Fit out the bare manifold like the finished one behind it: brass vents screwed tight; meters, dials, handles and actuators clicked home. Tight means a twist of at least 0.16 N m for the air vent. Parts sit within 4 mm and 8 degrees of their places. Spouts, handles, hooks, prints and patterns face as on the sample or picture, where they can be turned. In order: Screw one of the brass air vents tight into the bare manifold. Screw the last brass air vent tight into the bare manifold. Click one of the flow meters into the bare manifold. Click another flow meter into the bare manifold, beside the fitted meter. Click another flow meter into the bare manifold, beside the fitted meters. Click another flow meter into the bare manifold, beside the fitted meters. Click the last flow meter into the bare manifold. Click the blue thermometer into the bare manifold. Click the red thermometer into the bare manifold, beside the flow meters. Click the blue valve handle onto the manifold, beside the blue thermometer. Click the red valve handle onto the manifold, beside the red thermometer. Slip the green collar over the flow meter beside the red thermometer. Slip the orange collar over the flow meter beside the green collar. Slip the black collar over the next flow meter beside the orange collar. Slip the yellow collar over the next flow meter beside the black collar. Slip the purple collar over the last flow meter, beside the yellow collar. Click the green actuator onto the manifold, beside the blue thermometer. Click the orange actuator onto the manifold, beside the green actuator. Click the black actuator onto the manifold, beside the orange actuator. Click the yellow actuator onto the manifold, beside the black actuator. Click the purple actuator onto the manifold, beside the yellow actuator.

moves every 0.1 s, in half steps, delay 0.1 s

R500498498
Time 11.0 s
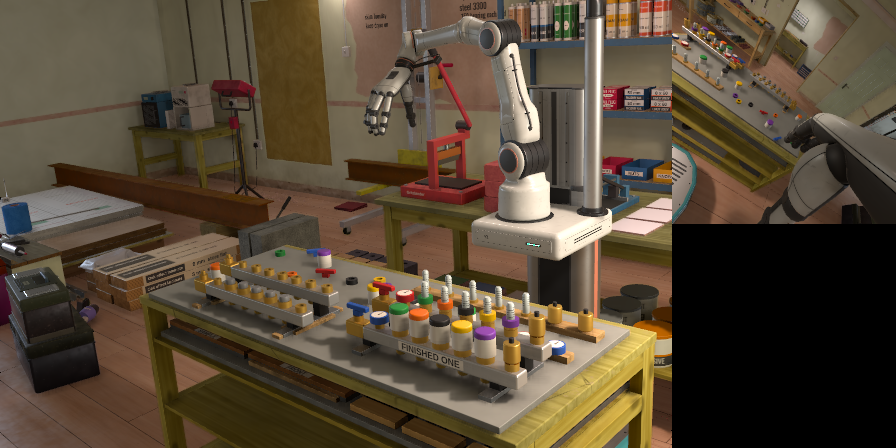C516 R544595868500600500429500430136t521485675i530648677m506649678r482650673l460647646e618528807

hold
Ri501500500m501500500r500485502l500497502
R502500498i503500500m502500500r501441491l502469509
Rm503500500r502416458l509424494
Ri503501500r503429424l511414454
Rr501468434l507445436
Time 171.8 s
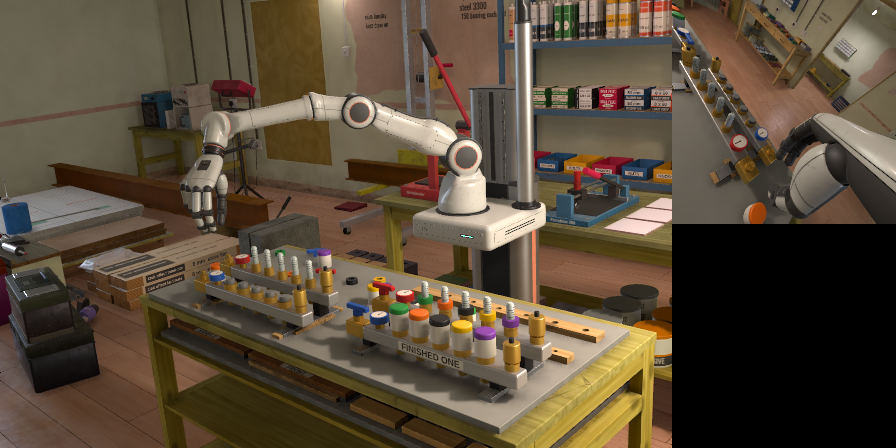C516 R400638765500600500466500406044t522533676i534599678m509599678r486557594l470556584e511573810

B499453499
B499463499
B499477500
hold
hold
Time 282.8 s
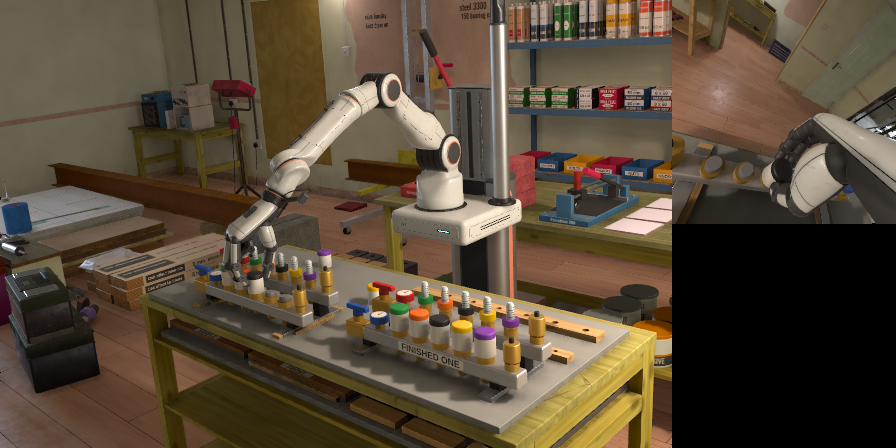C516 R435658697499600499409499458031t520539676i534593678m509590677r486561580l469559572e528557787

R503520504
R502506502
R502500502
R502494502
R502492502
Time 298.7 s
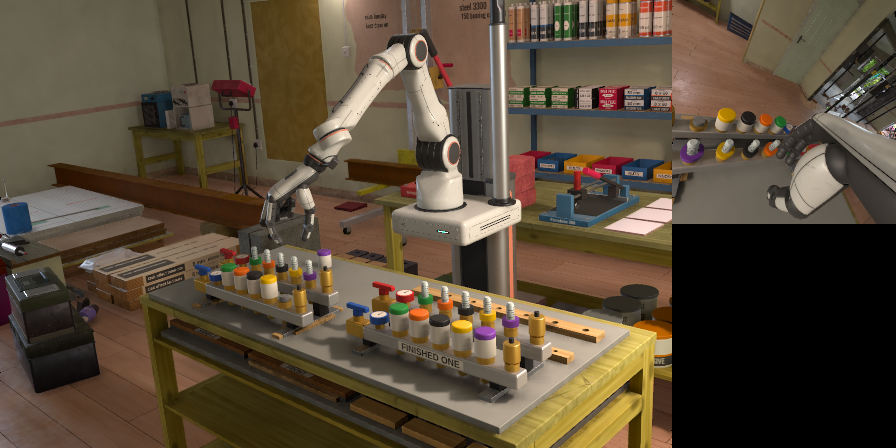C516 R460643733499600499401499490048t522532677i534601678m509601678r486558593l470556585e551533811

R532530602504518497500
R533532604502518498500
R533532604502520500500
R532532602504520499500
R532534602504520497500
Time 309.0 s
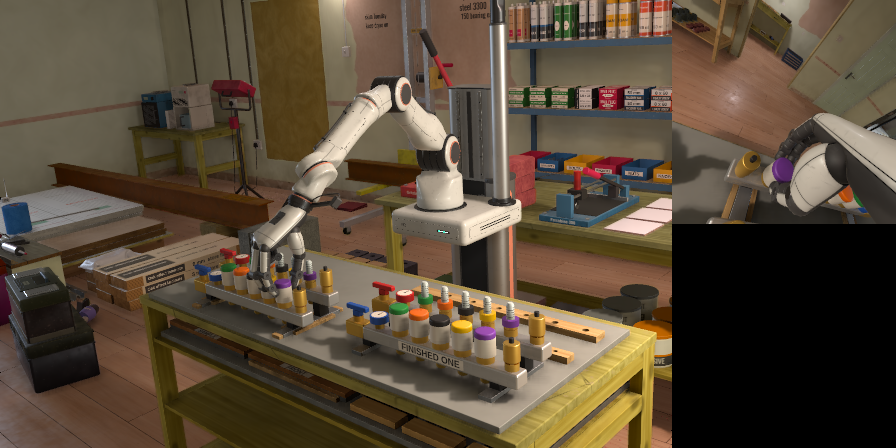C516 R455658677500600499414499450032t521539676i534593678m509592677r485561579l469560572e534560780

R501528506
R501530506t504537488
R501532506
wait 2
R501518506
R501506504
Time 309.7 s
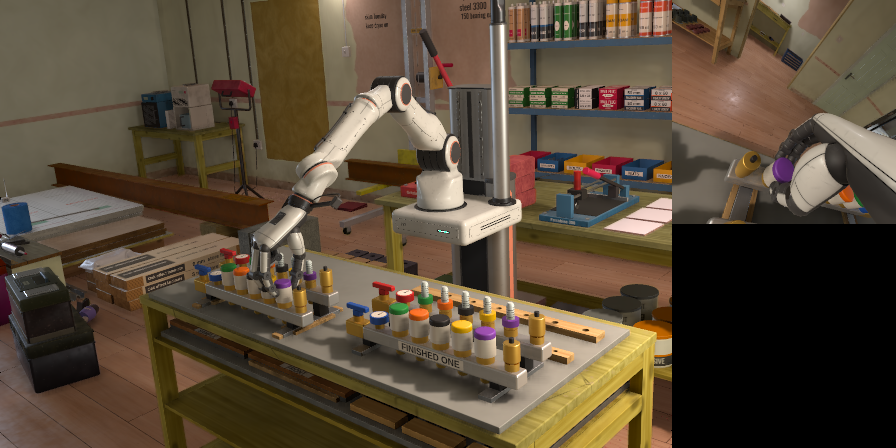C516 R455658677500600499414499450032t521539676i534593678m509592677r485561579l469560572e534560779

R499498504
R499494504
R499492504
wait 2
R498494502t502519495i499490498m500492497
R498496502t500499500i500499500m500499500
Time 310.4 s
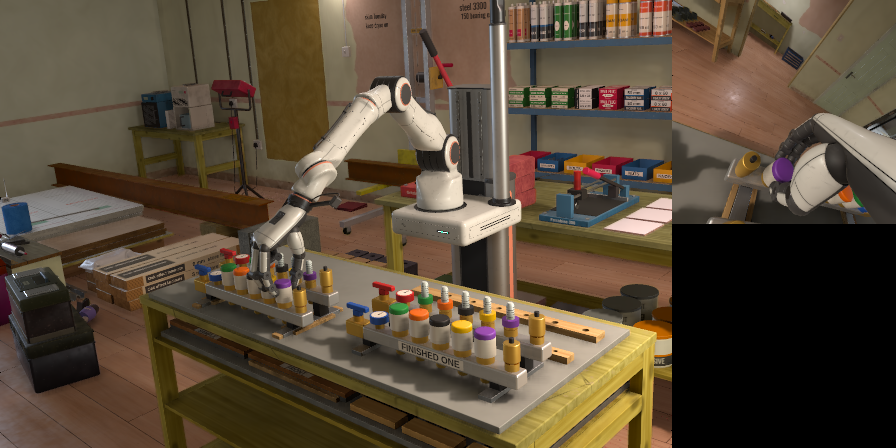C516 R455658677500600500413500450033t521539677i534594678m509592677r485561579l469560572e535560780

Ri500501500m500501500
Rt500499500i500502500m500502500
Rt500499500i500502500m500502500
Rt500499500i500503500m500503500
Rt500496500i500504500m500504500r500498505l501497503
Ri500503500m500504500l500498504
R501492504t500499500r500497510l501497508
R503478504r500499506l501500505
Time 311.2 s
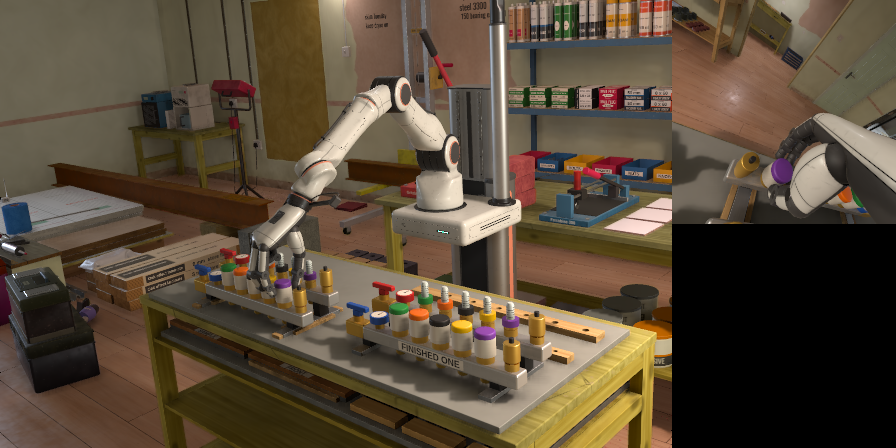C516 R454657677500600500413500450044t521533677i534599678m509598678r486559583l469557575e534560780

R502454502r500500505l501500503
R500428502r500500503l501500502
R503406506r500500503l500500502
R508394513r500500503l500500502
R516394526t500495500i500505500m500506500r500499502l500500502
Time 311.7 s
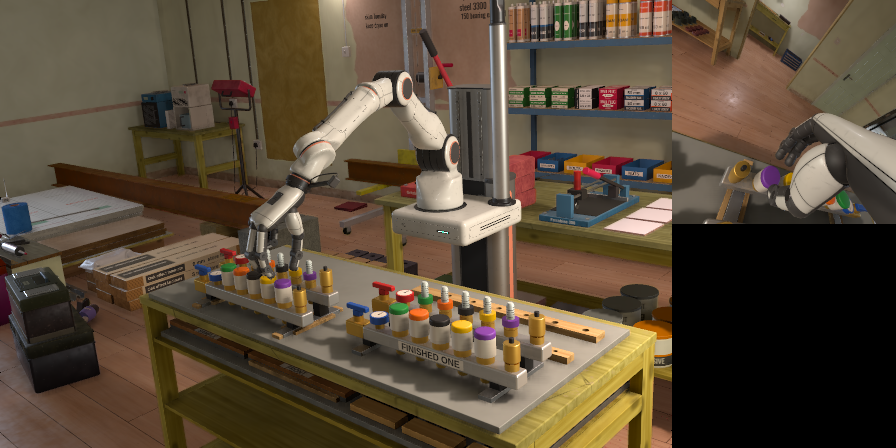C516 R455643677500600500413500450044t521533677i534599678m509599678r486558591l469556582e537555783

R529402540t500490500i500510500m500511500r500499502
R541424556t500485500i500515500m500515500
R552450571t500483500i500517500m500517500l501499501
R549476567t500482500i500517500m500517500
R537488553502500500500i500512500m500512500
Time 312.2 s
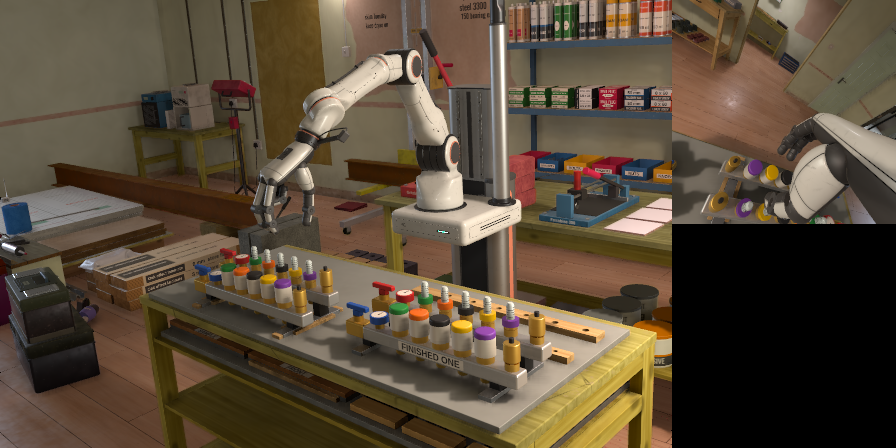C516 R464620689499600499413499450075t521519677i534615678m509615678r486557594l469556584e546541796

R521494533
R511498518
R506500509m500501500
hold
hold
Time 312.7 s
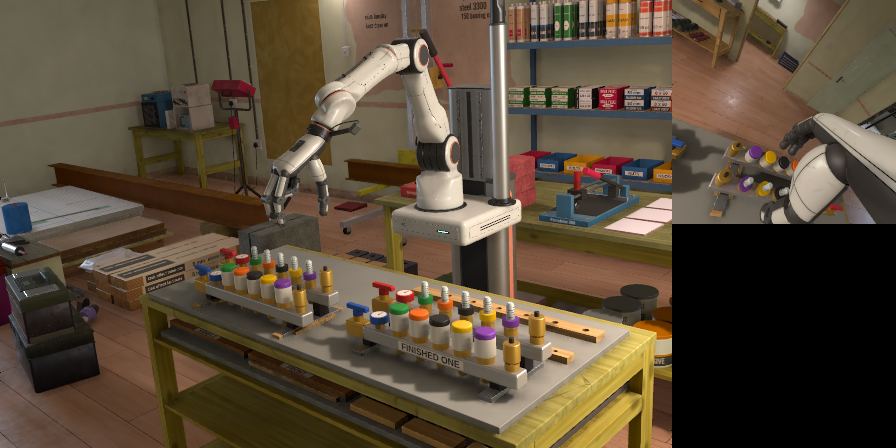C516 R469619697499600500413499450099t521506677i534627678m509627678r486557594l470555584e551536804

hold
hold
hold
hold
hold
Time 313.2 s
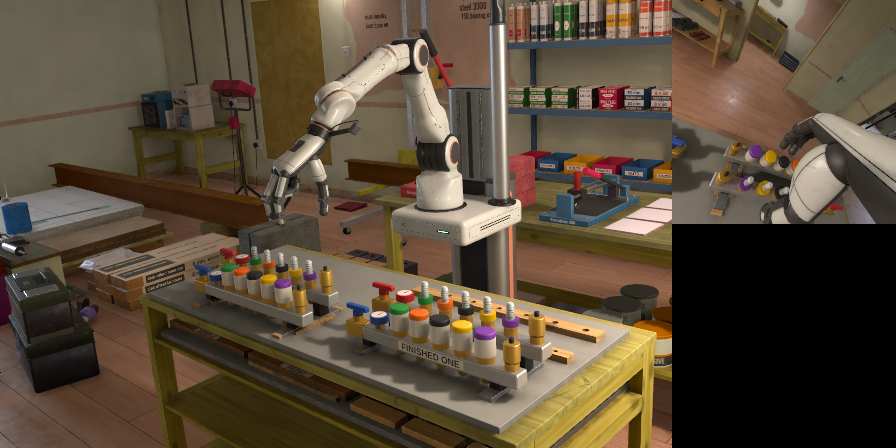C516 R469619697500600500413500450099t521506677i534627678m509627678r486557594l470555584e551536803

hold
hold
hold
hold
hold
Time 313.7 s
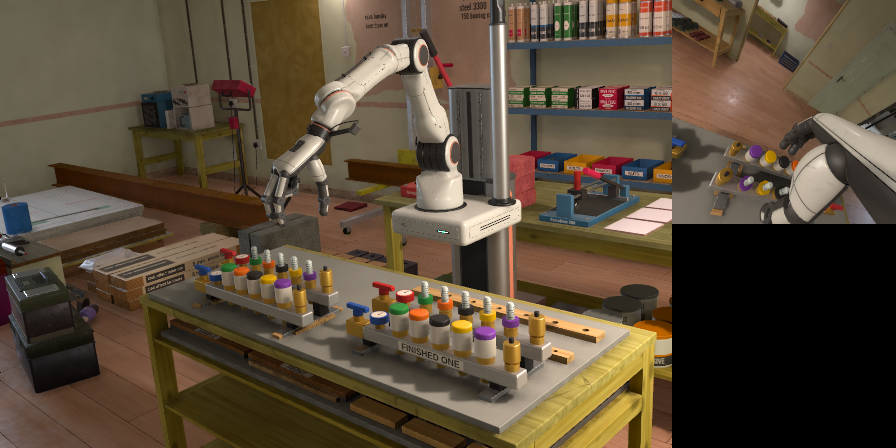C516 R469619697500600500413500450099t521506677i534627678m509627678r486557594l470555584e551536803

done
